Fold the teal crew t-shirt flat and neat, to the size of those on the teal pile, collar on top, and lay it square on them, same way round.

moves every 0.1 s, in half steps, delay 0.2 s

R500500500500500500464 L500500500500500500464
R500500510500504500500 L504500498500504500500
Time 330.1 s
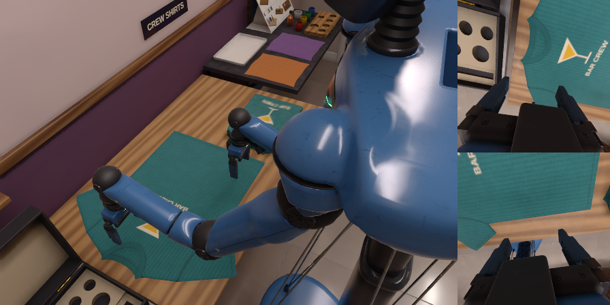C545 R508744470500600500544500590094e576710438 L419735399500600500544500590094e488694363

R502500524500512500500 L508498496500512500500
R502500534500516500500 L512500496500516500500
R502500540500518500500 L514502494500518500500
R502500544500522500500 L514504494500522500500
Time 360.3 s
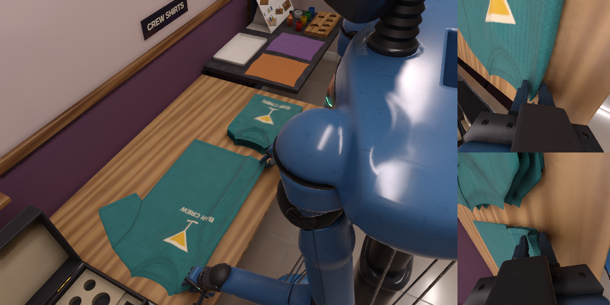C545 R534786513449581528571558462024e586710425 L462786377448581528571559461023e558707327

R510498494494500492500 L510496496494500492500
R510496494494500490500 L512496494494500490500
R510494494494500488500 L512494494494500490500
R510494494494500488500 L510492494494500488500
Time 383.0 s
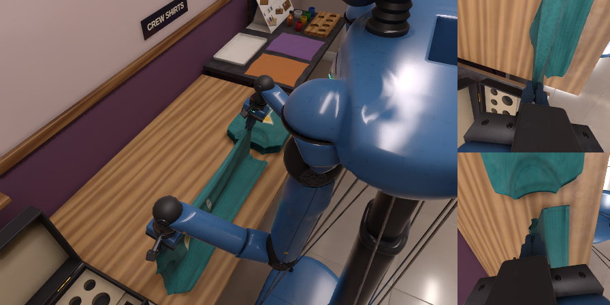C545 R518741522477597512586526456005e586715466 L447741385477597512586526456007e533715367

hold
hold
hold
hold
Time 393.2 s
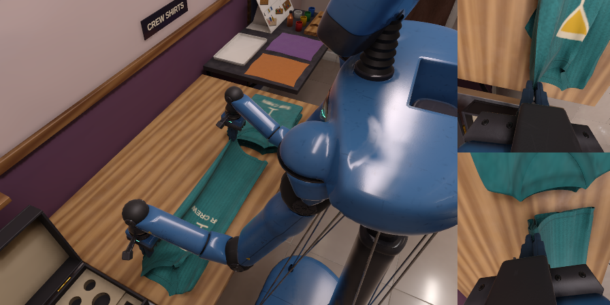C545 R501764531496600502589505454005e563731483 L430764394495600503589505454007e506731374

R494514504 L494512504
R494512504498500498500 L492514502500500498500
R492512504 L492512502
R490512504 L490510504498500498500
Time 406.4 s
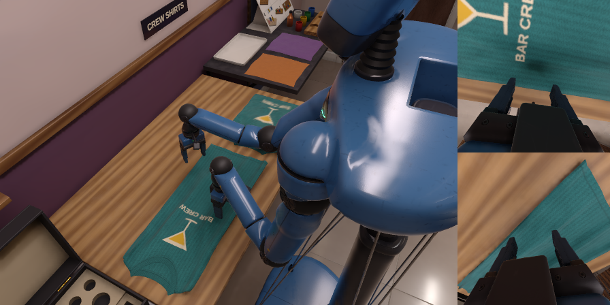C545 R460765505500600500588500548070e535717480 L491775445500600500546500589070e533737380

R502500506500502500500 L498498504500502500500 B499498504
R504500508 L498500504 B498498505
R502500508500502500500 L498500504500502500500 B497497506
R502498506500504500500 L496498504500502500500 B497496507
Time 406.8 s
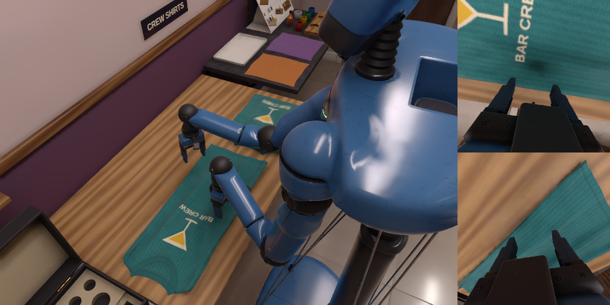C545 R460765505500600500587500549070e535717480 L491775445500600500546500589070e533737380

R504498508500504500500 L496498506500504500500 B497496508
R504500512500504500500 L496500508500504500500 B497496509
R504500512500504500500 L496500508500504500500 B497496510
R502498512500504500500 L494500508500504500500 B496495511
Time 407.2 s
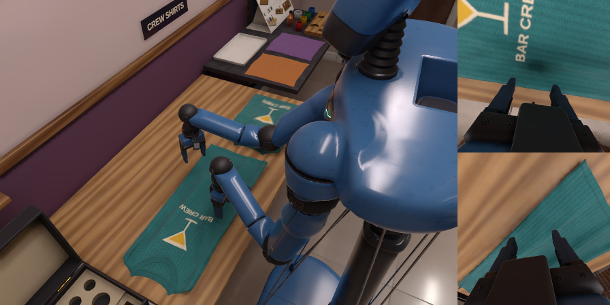C545 R460765505500600500587500548070e536717481 L491775445500600500546500589070e534737381

R504498514500504500500 L494500508500504500500 B496494511
R504498514500504500500 L496498508500506500500 B496494512
R506500516500506500500 L494498510500506500500 B495494514
R504500518500506500500 L492500512500506500500 B494493515
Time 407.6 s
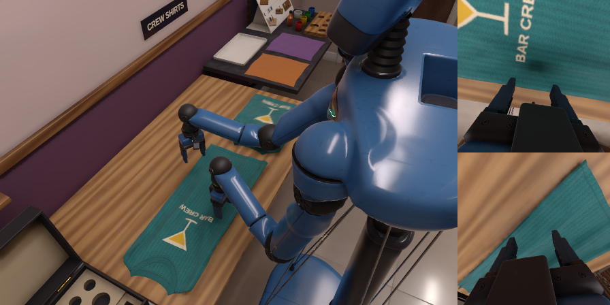C545 R460765505500600500587500549070e536717481 L491775445500600500546500589070e536736382

R504500518500506500500 L492500512500506500500 B495492515
R506498518500506500500 L494500512500506500500 B495492515
R506500520500506500500 L492498512500506500500 B494492516
R506500520500506500500 L492498514500506500500 B494492518
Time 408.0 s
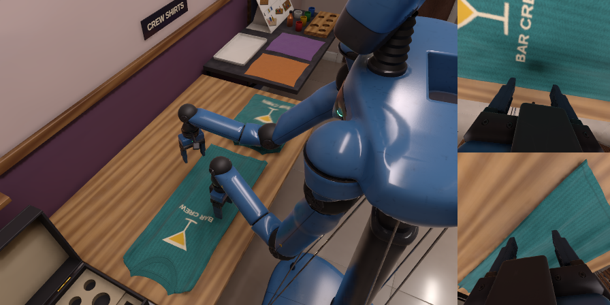C545 R460765505500600500587500549070e536717483 L491775445500600500546500589070e539736384

R506498520500508500500 L492500514500506500500 B494492519
R506498520500508500500 L490500512500508500500 B493491519
R506500522500508500500 L490498514500508500500 B493491519
R508500524500508500500 L490498516500508502500 B493490520
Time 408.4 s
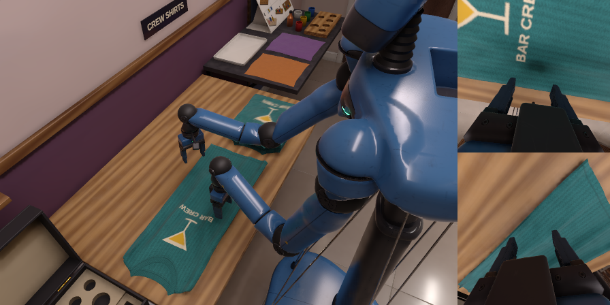C545 R460765504500600500587500549070e536717484 L491775445500600500546500589070e542735386

R506500526500508500500 L490500516500508502500 B493490520
R506500526500508500500 L490500516500508500500 B492490521
R506498526502508500500 L490498516500508500500 B492490522
R508498524502508500500 L490498514500508500500 B492489522
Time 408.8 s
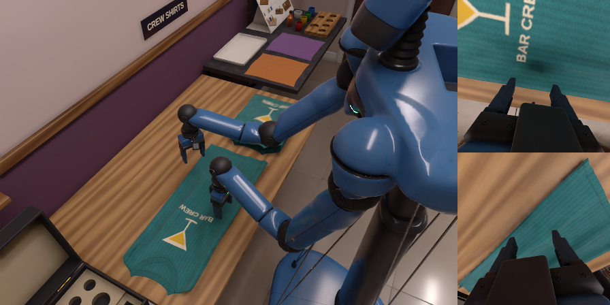C545 R460765504500600500587500549070e537716486 L491775445500600500546500589070e546733389

R508498524500508500500 L488500516500508500500 B492489522
R508500528500508500500 L488500518500508500500 B492489523
R508500528500510500500 L488500518502510500500 B492489523
R506500526500510500500 L488498518502510500500 B492489523
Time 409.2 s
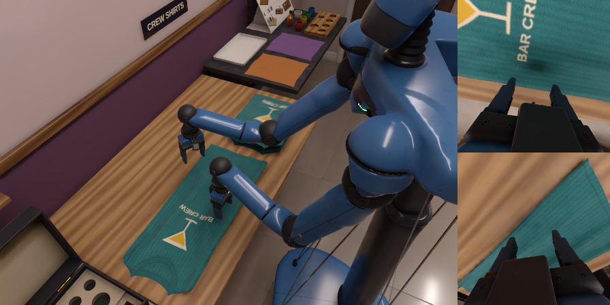C545 R460765504500600500587500549070e537717487 L491775444500600499545500589070e549732392

R506500528500508500500 L490500518500508500500 B492488524
R508498528500508500500 L488498518500508500500 B491488525
R508500528500510500500 L488498518500510500500 B491489524
R508500528500510500500 L488498518500510500500 B491489524
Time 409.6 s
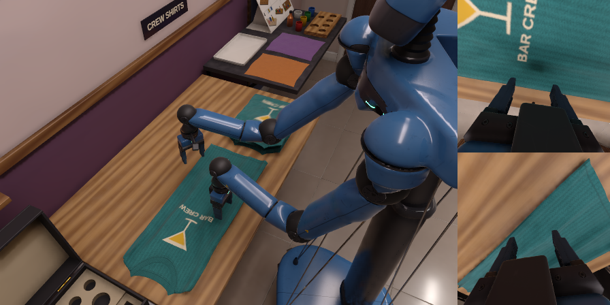C545 R459765504500600500587500550070e537717489 L491775444500600500545500589070e553730395

R508498528500510500500 L488500518500510502500 B492488525
R508500528500510500500 L488500518500510500500 B492488525
R508500530500510500500 L488500518500510500500 B491488524
R506500530500510500500 L488500518500510500500 B491488524
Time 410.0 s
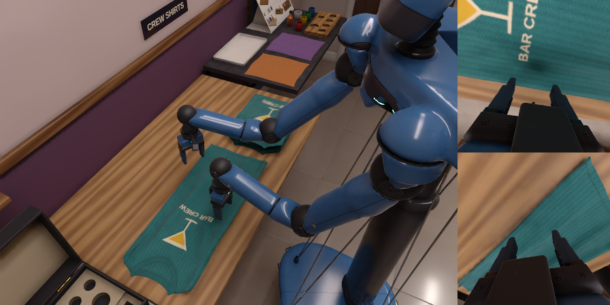C545 R459765503500600500587500549070e537717491 L491775444500600500545500589070e556728399

R508498528500508500500 L488498518500508500500 B491488525
R508498528500508500500 L488498518500508500500 B491488525
R508500528500510500500 L488500518500510500500 B492488524
R508500528502510500500 L488498518500510502500 B492489524
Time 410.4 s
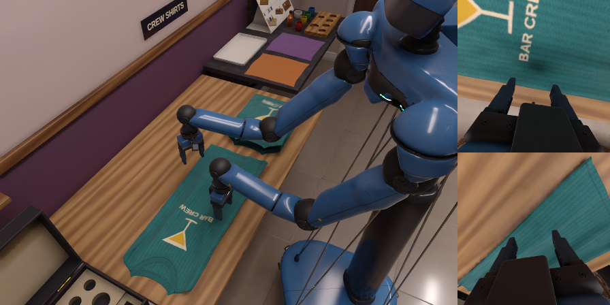C545 R459765503500600500587500550070e537717493 L491775443500600500544500590070e559725402

R506500528502510500500 L486500518500508502500 B492489524
R508500526500508500500 L488500518502508500500 B491489523
R508500526500508500500 L490498516502510500500 B492489523
R508500526500508500500 L490498516500510500500 B492489523
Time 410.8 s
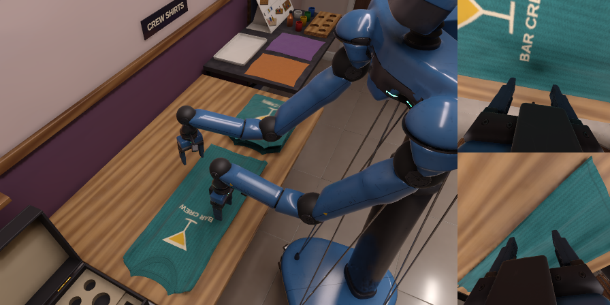C545 R459765502500600500587500550070e537718494 L491775443500600500544500590070e562722406

R506498526500510500500 L488498516500508500500 B492489523
R506500526500510500500 L488500518500508500500 B492489522
R506498526500508500500 L488500518500508500500 B492489521
R506498526500508500500 L490500516500508500500 B493490521
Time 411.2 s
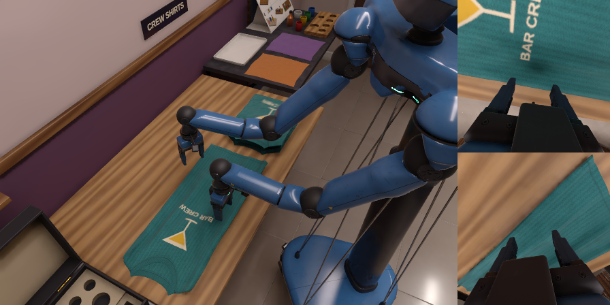C545 R459765502500600500587500550070e538719496 L491775443500600500544500590070e564720409

R506500524500508500500 L490498514500508500500 B493490521
R506500522500508500500 L490498514500508500500 B493490520
R506500522500508500500 L490498514500508502500 B493491519
R506500522500506500500 L492500514500508502500 B493492519
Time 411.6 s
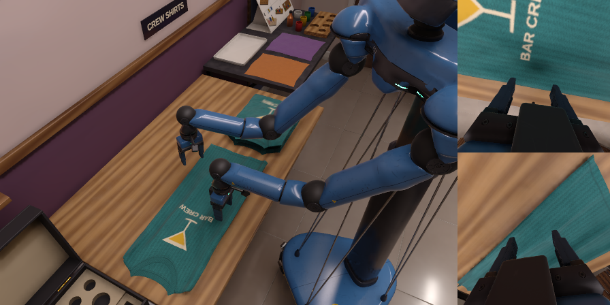C545 R458765502500600500586500550070e537719498 L491775443500600500544500590070e565716413

R506500520500506500500 L492500512500506500500 B493491518
R506498520500506500500 L490498512500506500500 B494491517
R504498520500506500500 L490498514500506500500 B495492516
R504500518500506500500 L492500512500506500500 B495493516
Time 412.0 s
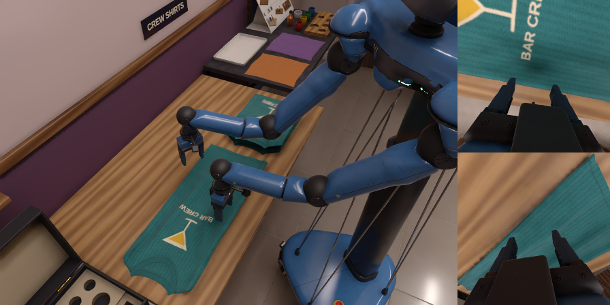C545 R459765501500600500586500551070e537720499 L491775442500600500544500590070e567714416

R504500516500506500500 L492500510500506500500 B494493515
R504498516502506500500 L494500508500506500500 B495493514
R506498516502506500500 L496498510500506500500 B495494513
R504500514500504500500 L494498510500504500500 B495494512
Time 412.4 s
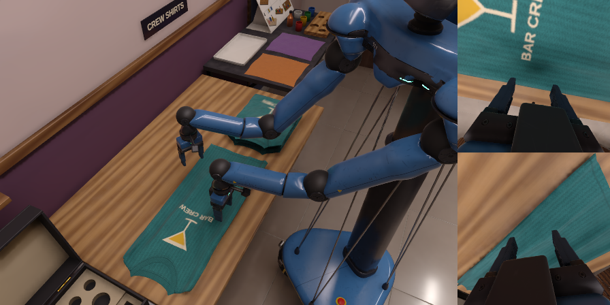C545 R458765501500600500586500551070e537721501 L491775442500600500544500590070e567711419

R504500512500504498500 L494500508502504500500 B496494511
R504500512500504500500 L494500508500504500500 B497495511
R502500512500504500500 L494498506500504500500 B497496510
R502500510 L496498504 B497496509
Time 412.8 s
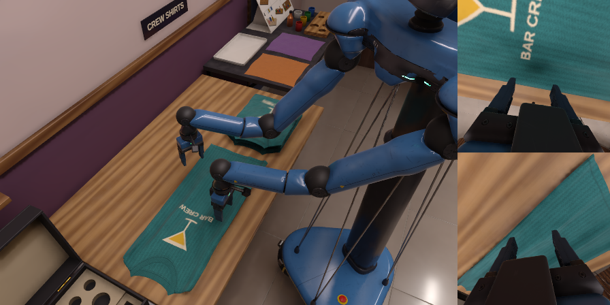C545 R459765501500600500586500551070e537721501 L492775442500600500544500590070e568709421

R502498508500502500500 L498500504500502500500 B497496508
R502500508500504500500 L496500506 B497497507
R502500508 L496498506500502500500 B498497506
R502500506 L498498504 B498497505
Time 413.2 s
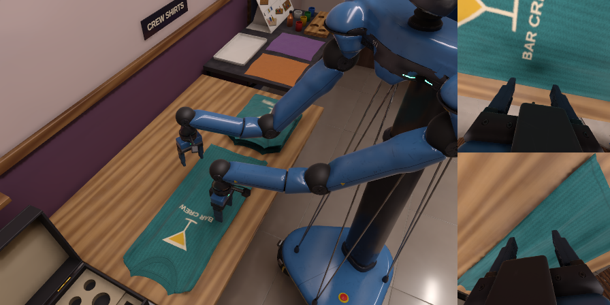C545 R458765500500600500586500551070e537721502 L491775442500600500543500590070e568707422

R502498504500502500500 L498500502500502500500 B498498504
hold
B500499501
R500500500 L502500500
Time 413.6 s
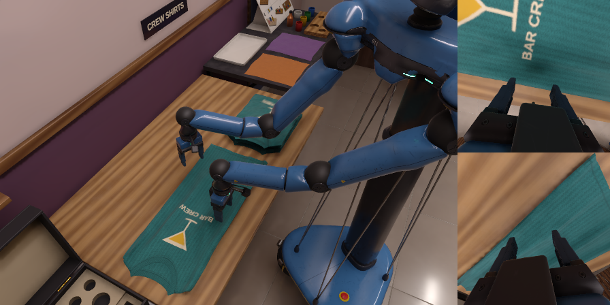C545 R458765501500600500586500551070e537721502 L491775442500600500543500590070e568705423

hold
L500500502
hold
hold
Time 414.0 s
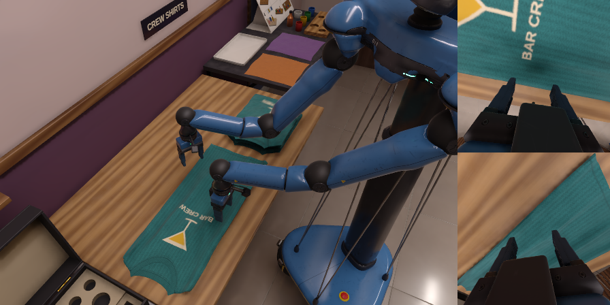C545 R458765501500600500586500551070e537721503 L491775442500600500543500590070e568705423

R498500492500496500500 L502498502
R494502484500490500500 L502496502
R492504478500488500500 L502496504
R490504474500486500500 L502496504
R488504472500484500500 L502496506500502500500
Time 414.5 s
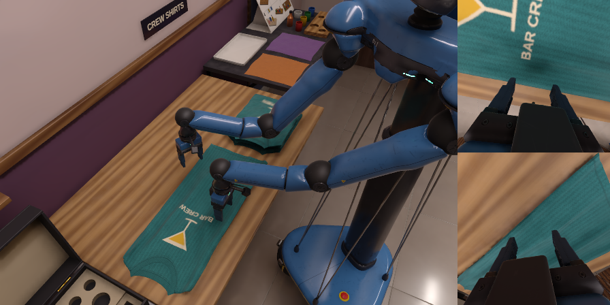C545 R458765499500600500584500554070e536721502 L492774442500600500543500590070e568705423

R486504470500484500500 L504494506
R486504468500482500500 L504494506
R486504466500480500500 L504494506
R484506464500480502500 L502494508500502500500
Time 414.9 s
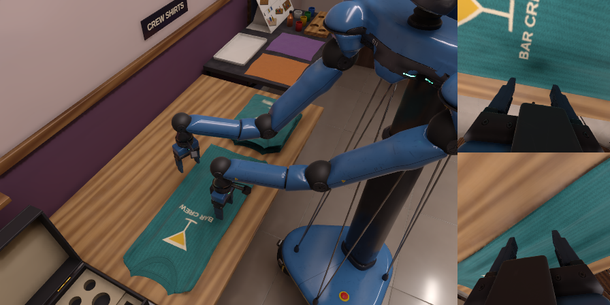C545 R455766493500600500577499563070e533719499 L492773444500600500544500590070e569706424

R486506464500480502500 L502494508
R486506466500480500500 L504492506
R486506466500480500500 L504494506
R486504466498482500500 L502494508500502500500
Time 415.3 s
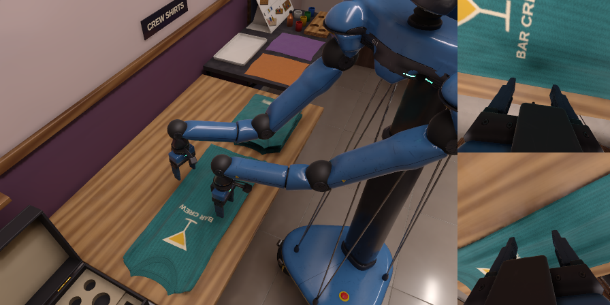C545 R451768485500600501567500575070e530716496 L493772445500600500545500590070e569706425

R486504468498482500500 L504494508
R488504472500484500500 L504494506
R490502474500486500500 L502496504
R490502478500488502500 L502496504
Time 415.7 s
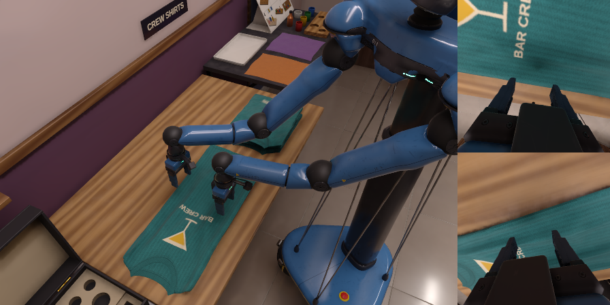C545 R448769478500600500555500584070e527712492 L493771447500600500545500589070e570707425

R492502482500490502500
R496502490500494500500 L502498502
hold
L500500500500502500500
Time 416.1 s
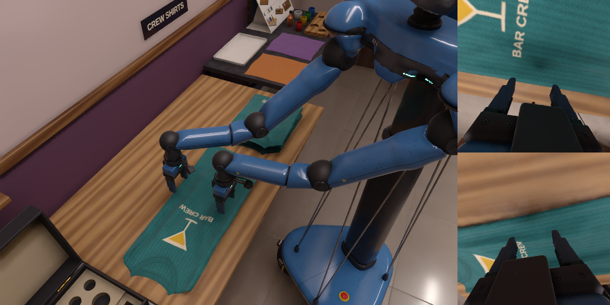C545 R446770473500600500547500588070e524709490 L494770447500600500545500589070e570707426

L500500500
hold
hold
R502508500e502512500 L500510500e502512500
R502526500e502528500 L500526500e502528500
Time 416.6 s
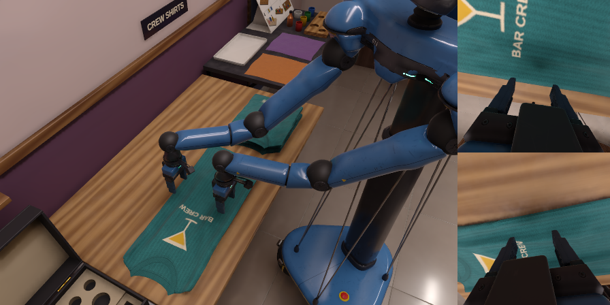C545 R446770472500600500546500589070e524708489 L494770448500600500546500589070e570707426

R500540500e500540500 L502540500e502540500
R498546500e500542500 L500546500e500544500
R498546500e500542500 L500546500e500544500
R500538500e500542500 L500536500e500542500
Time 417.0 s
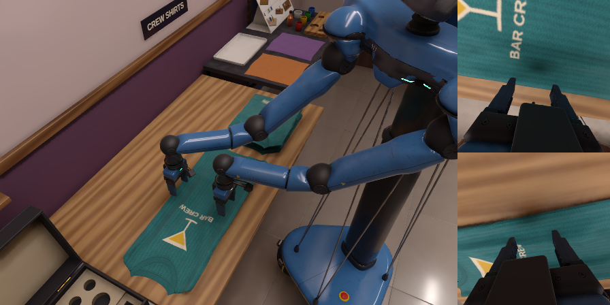C545 R446776472500600500546500589070e524714489 L494776448500600500546500589070e570712426

R502520500e502532500 L500522500e502532500
Le500512500
hold
R500500500
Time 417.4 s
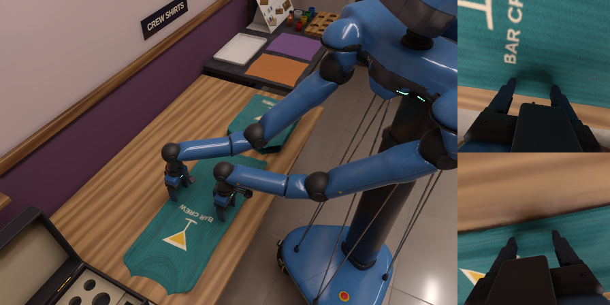C545 R446784472500600500546500589070e524722489 L494784448500600500546500589070e570721426

L502500500
hold
R500502500 L500504500
R502510500 L500510500
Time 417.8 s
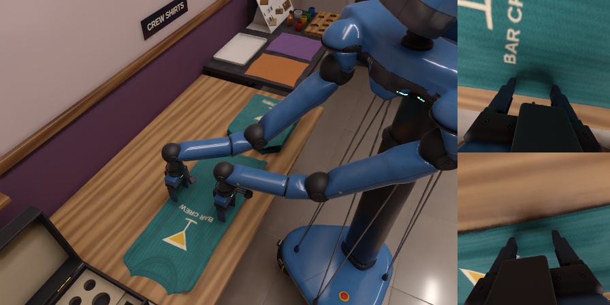C545 R446784472500600500546500589070e524722489 L494784448500600500546500589070e570721426

R502516500 L500514500
R500516500 L500516500
R500514500 L500514500
R500512500 L500510500
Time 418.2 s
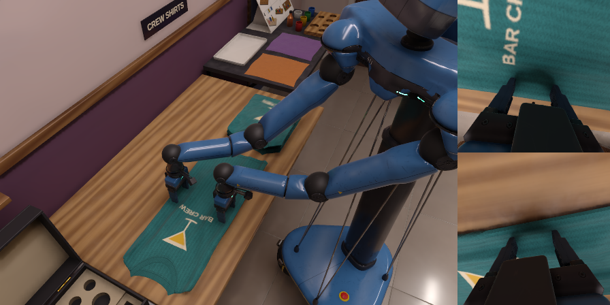C545 R446786472500600500546500589070e524722489 L494786448500600500546500589070e570721426

R500508500 L502508500
R500504500 L502506500
R502506500 L500506500
hold
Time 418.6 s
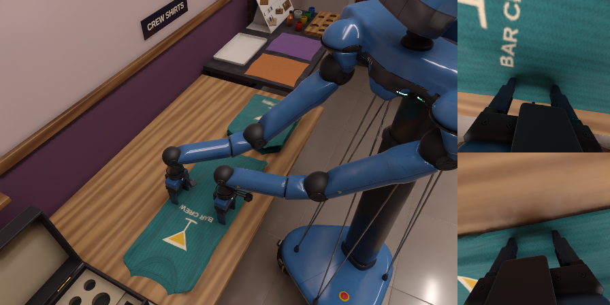C545 R446788472500600500546500589070e523722489 L494788448500600500546500589070e570721426

hold
hold
R498504494500500500490 L498506494500500500486
R496504490500500500490 L496506488
R496504490500500500490 L496504490
